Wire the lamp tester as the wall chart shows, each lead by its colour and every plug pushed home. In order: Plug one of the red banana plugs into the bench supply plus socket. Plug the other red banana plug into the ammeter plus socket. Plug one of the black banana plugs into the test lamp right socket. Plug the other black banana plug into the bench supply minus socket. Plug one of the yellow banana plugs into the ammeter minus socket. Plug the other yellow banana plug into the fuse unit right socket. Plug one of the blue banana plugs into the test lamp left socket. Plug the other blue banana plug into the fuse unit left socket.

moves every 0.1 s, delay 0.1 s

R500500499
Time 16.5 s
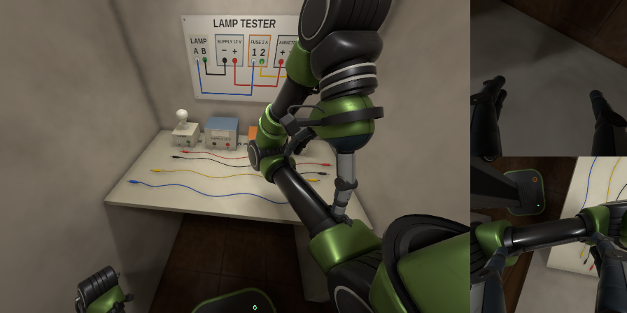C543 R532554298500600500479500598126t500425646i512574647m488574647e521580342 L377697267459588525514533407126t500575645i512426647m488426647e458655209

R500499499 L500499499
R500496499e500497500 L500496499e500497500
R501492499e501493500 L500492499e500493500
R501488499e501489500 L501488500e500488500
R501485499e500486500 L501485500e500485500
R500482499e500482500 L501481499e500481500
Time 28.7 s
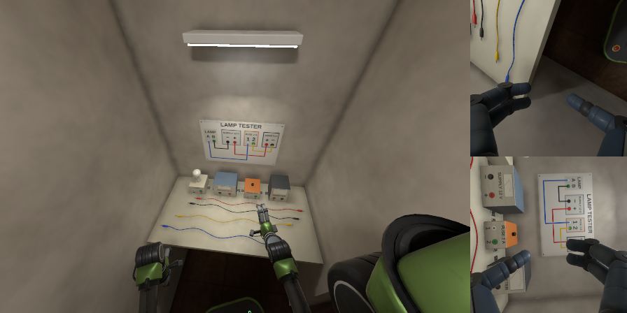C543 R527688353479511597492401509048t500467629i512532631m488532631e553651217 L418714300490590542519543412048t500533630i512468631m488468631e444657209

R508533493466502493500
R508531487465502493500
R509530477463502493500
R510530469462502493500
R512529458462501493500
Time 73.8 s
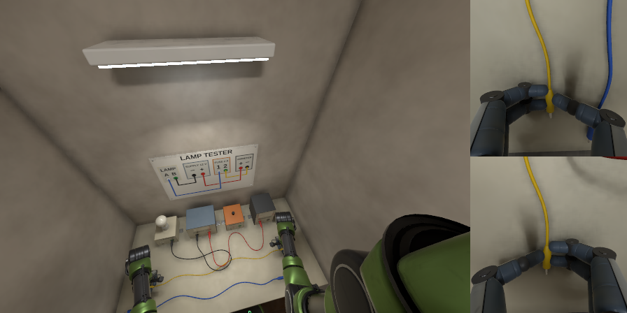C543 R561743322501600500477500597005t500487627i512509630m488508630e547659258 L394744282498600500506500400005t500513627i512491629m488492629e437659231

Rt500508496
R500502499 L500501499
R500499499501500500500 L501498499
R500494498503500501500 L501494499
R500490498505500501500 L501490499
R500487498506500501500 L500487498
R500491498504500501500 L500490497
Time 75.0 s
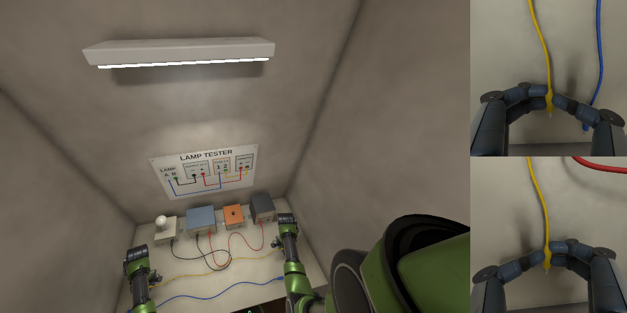C543 R561740322500600507477494597004t500487627i512509630m488508630e546659253 L394740281498600500506500400005t500513627i512491629m488491630e438659229

R499492501503496500500 L506491501503506501500
R497485504505491500500 L514482504507512502500
R495476507507484501500 L529473511510520502500
R494471511506478501500 L544470518510525501500
R494476512502475502500 L557477525508527499500
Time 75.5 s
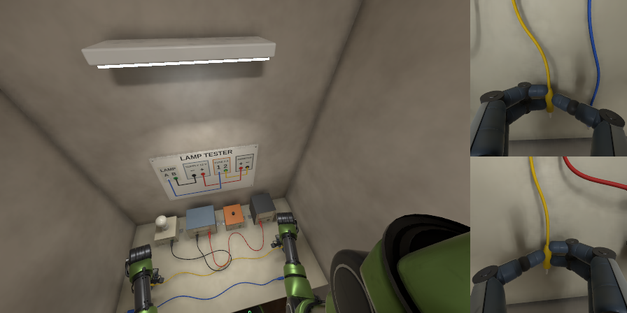C543 R559732324498599513461487591004t500487627i512509630m488508630e546659249 L403732285497600510485509401004t500513627i512491629m488491630e442658220

R494486512498474502500 L564488529506526497500
R495494512497473503500 L567497531504524496500
R495498510498473503500 L568500532503524496500
R495499509500473503500 L568501532503523496500
R495500508501473502500 L569500531502523496500
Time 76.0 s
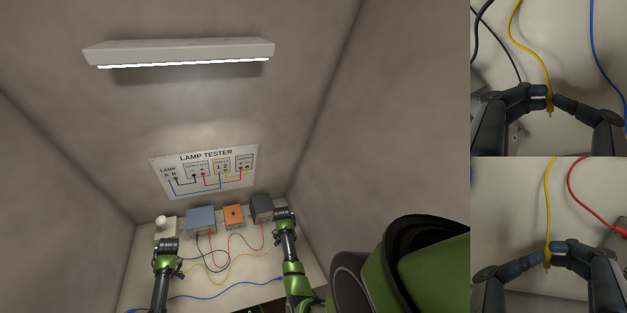C543 R557729329490599508431487572004t500487627i512509630m488508630e546659251 L429729297505599515453515413004t500513627i512491629m488491630e438658220

R495499507502473502500 L569499531501523496500
R496500507502473503500 L569500531500523497500
R496500508503473503500 L569500533499523497500
R496500509503473503500 L569500533498522498500
R495499509503473503500 L570499533499523498500
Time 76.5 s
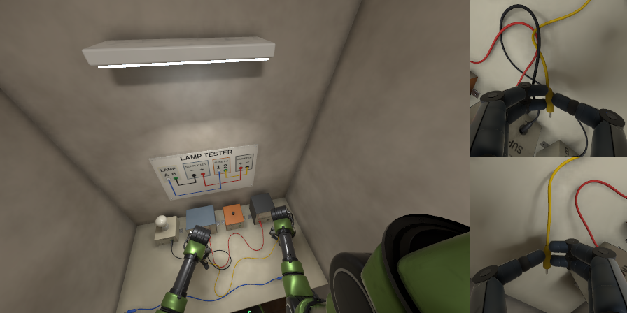C543 R555729333483598505409482537004t500487627i512509630m488508630e546659251 L459729311513598512427518434004t500513627i512491629m488491630e441658237

R495499508502473503500 L569499532501523498500
R495500508502473503500 L569499531502524497500
R495501510502474503500 L567500532503524497500
R492506518503474503500 L564504535503524496500
R489511526503475502500 L558509539504523496500
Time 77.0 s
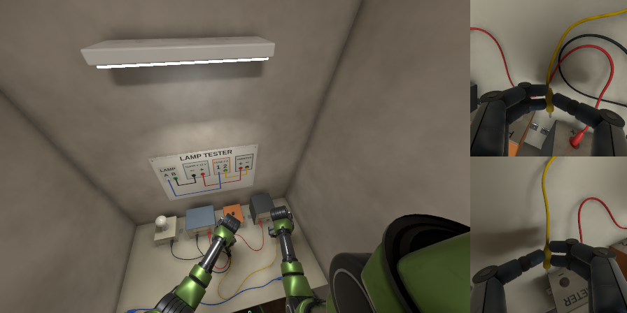C543 R552729337477597499403477497004t500487627i512509630m488508630e546659252 L490729326519598507409520464004t500513627i512491629m488491630e455653256

R488514529502480502500 L544513537503519497500
R490513525501487501500 L528514531503514498500
R493508516501493501500 L513510519502508499500
L504505508
R498500500
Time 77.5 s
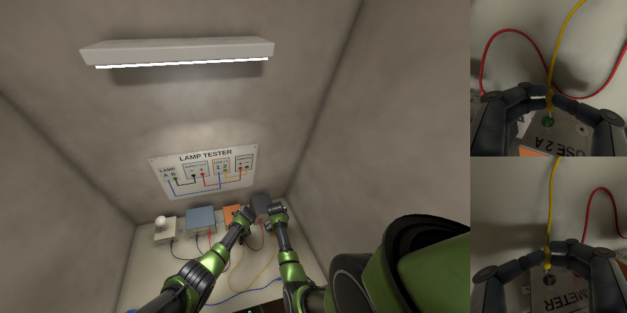C543 R548735347476597495407475473004t500487627i512509630m488508630e545658259 L505734338524597505404524487004t500513627i512491629m488491630e465644269

R499499498
L499499499
hold
hold
hold
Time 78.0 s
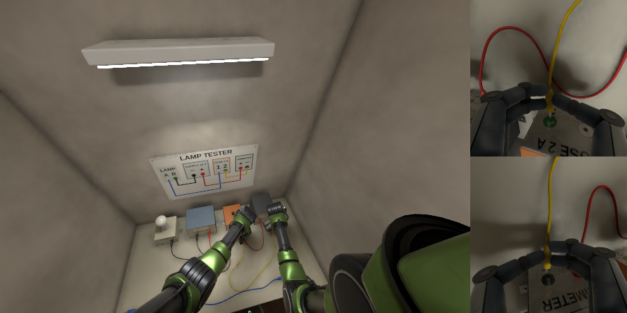C543 R548735348475597496407475473004t500487627i512509630m488508630e546658260 L506734339524597506404524488004t500513627i512491629m488491630e466644271

hold
R498498498 L498499497
hold
hold
hold
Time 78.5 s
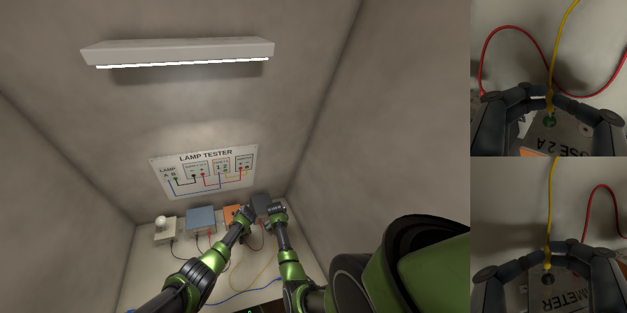C543 R548734348476597496407475473004t500487627i512509630m488508630e546658260 L505734339524597506404524488004t500513627i512491629m488491630e465644270

hold
R498499502501497500500 L498499501501503500500
R497500505501495500500 L496498503502506500500
R497499507501495500500 L496498504
R497499507 L497499505
R498499506 L498499506
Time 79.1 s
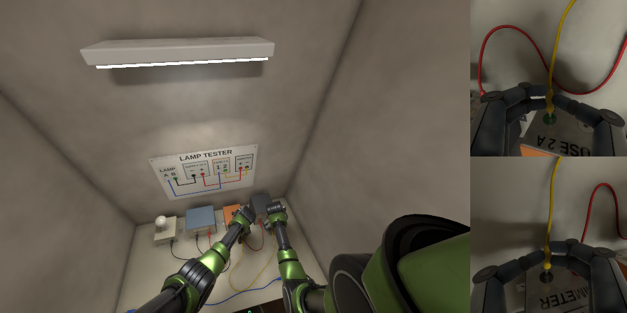C543 R547734350476597496408476468004t500487627i512509630m488508630e546658262 L505734341524597506403525493004t500513627i512491629m488491630e465645270

R498499506 L498499506
R498499506 L498498506
R498498506 L497499506
R497498507 L497498506
R497498507 L497498507
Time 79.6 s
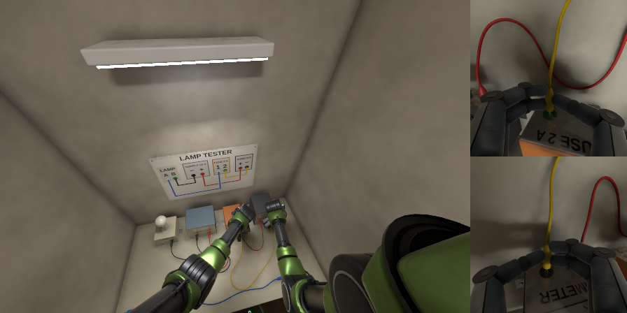C543 R546734353476597496408476468004t500487627i512509630m488508630e545658265 L504734343524597506403524493004t500512627i512491629m488491630e465643274

R498499505
hold
hold
hold
R498499504501500500500t500513492i500490494m500489493 L499499503t500488493i500510494m500511493
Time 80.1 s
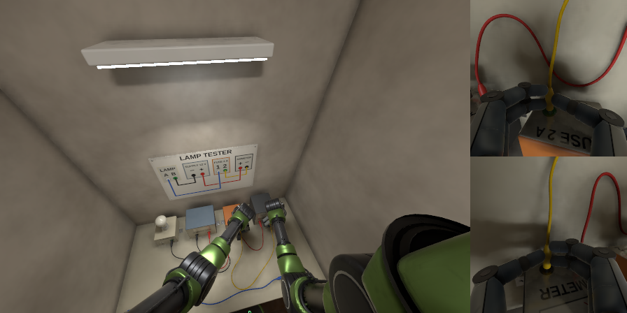C543 R546734354476597496408476468004t500487627i512509630m488508630e545658266 L504734344524597506403524493004t500512626i512491629m488491630e465642274

Rt500515490i500487492m500486492 L498499504t500486491i500513493m500514492
R497498506502500500500t500515490 L498499506t500486490m500514491
R497498508t500515490m500486491 L497498508t500486491
R497498510503500501500 L497498510501500500500m500514491
R496498511 L497498511i500513492
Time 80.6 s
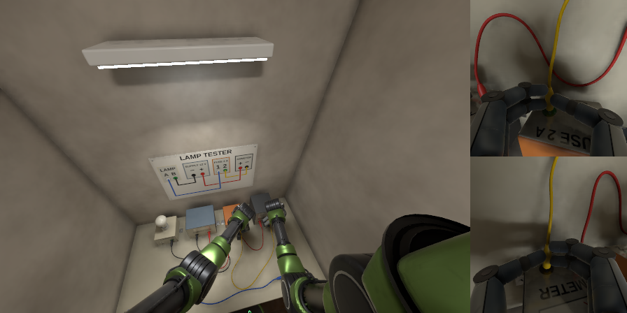C543 R546735354476597497408476468003t500488626i512509630m488508630e545658267 L503734346524597506403524493002t500510626i512491630m488492630e466641276

R496498512503501501500 L497498512502500500500
R496498512 L497498513
R497498510502500500500 L497497513
hold
hold
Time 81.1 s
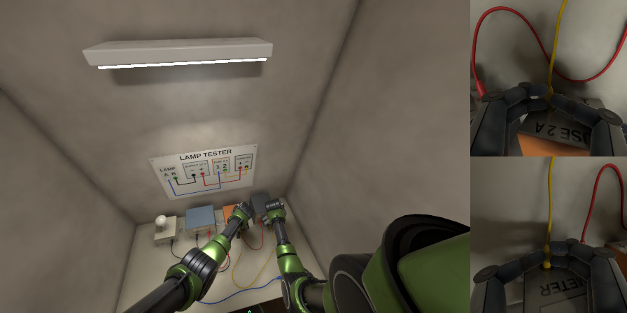C543 R546735356474597500408476468003t500488626i512509630m488508630e545658267 L503734347523597507403524493002t500510626i512491630m488492630e466641278

hold
R498499504t500513492i500489493m500488492 L499498504t500488492i500512492m500512492
R499499499t500505497i500497497m500497496 L499499499t500497498i500503496m500503496
R500499498t500495502i500507500m500508500 L499499498t500507502i500493499m500492499
Rt500491503i500511501m500512500 Lt500511503i500490500m500489500
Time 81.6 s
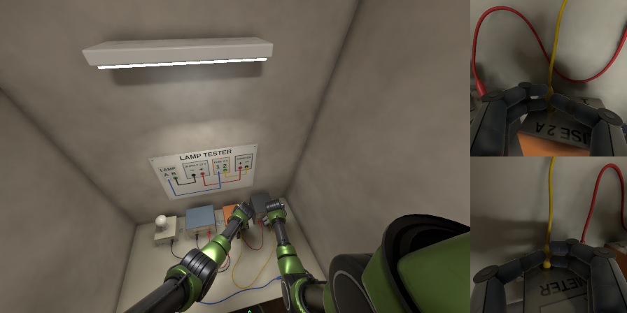C543 R546734355474597501408476468005t500488627i512510629m488509630e545658264 L503734346524597508403524493003t500510626i512490630m488491630e465642275

Rt500490503i500511501m500512501 L499499499499501500500t500512504i500489501m500488501
Ri500507501m500507501 Lt500506502i500494501m500494501
Rt500498500i500502500m500502500
hold
Rt500501500
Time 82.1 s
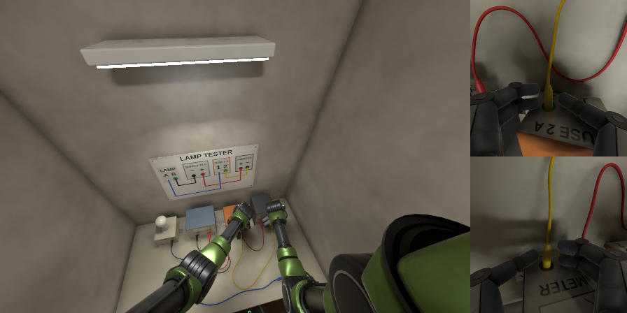C543 R546734354474597501408476468025t500478629i512521630m488520631e546658263 L503734345524597507403524494025t500522629i512480630m488480630e466642274

hold
R500497498 L499497498
R501494497 L498494497
R503489495 L498489494
R504486492500501500500 L496486491500498500500
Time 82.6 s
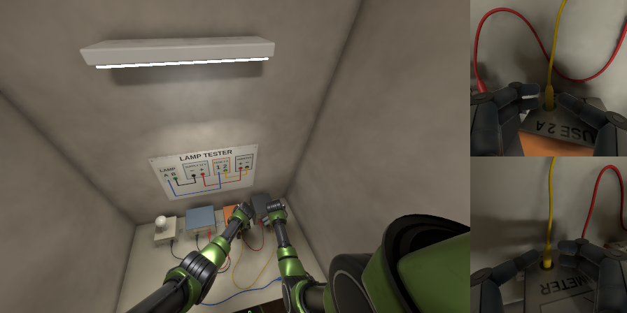C543 R547733353474597500408476468024t500479629i512520630m488520630e546658262 L503732345524597507403524494025t500522629i512480630m488480630e465643273

R503486488499505500500 L491486488500493500500
R502489483499510499500 L482488484498486501500
R501491476498517499500 L466491475497479501500
R500492471498522499500 L452493466496474501500
R500494467498525499500 L441497458496473501500
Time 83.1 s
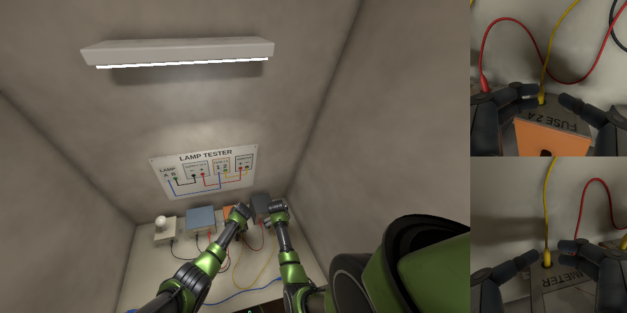C543 R548728347475597503405476481024t500479629i512520630m488520630e546659255 L495728338521597509406523476025t500522629i512480630m488480630e457650262

R500496467498525498500 L436498455496474502500
R500498467498525498500 L435500453497476502500
R500499467497526499500 L435500454497477502500
R501500467497526499500 L435501454499477501500
R501499468497526499500 L435500455501478500500
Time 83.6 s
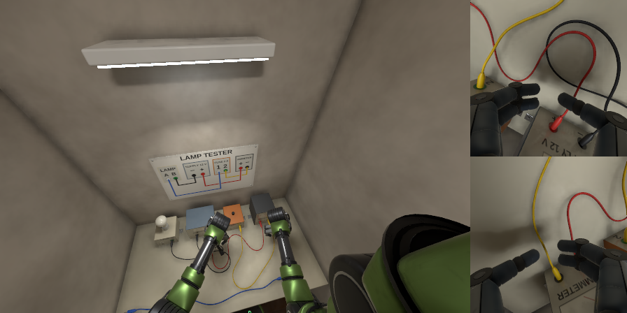C543 R549727333479597509405478520024t500479629i512520630m488520630e546659245 L468727320515598511421519441025t500522629i512480630m488480630e442658241

R501500468497526499500 L436501454502478500500
R501499467497526499500 L436500454502478501500
R501499467498525499500 L436500454500478502500
R501500467497525499500 L436500454499477502500
R501500468497525498500 L437500455497477502500
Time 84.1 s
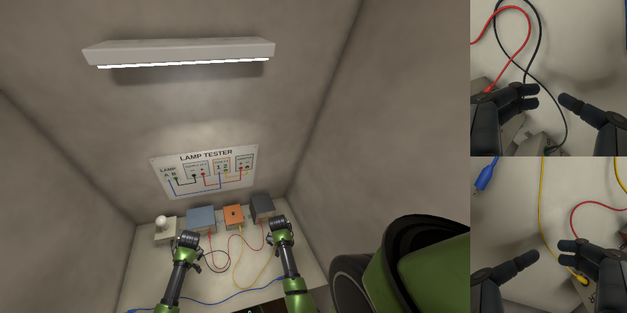C543 R549727320485598513420481556024t500479629i512520630m488520630e547657236 L439727300510598518445520419025t500522629i512480630m488480630e438658218

R501500468497526499500 L437500455497477503500
R501500467499526499500 L437500456496477503500
R501500467500526499500 L436501456495477503500
R501500466501525499500 L436500456494476503500
R501502466501525500500 L436501455494476502500
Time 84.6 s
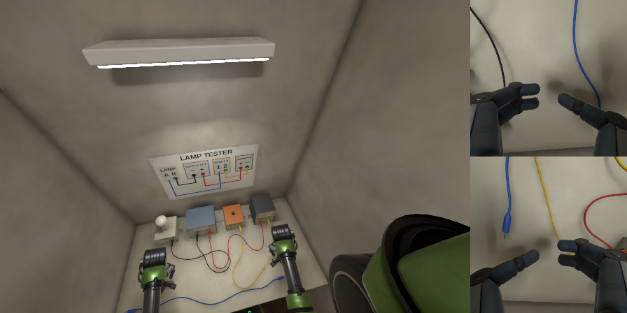C543 R550727306493599515448483584024t500479629i512520630m488520630e547655226 L411727281502599515477515404025t500522629i512480630m488480630e446657211

R501509465499525500500 L437507456493474501500
R501516466496524500500 L439514459492474500500
R501520471495519499500 L451520468492477500500
R501519478495514499500 L465521478494482500500
R501513486497508500500 L481516488496489500500
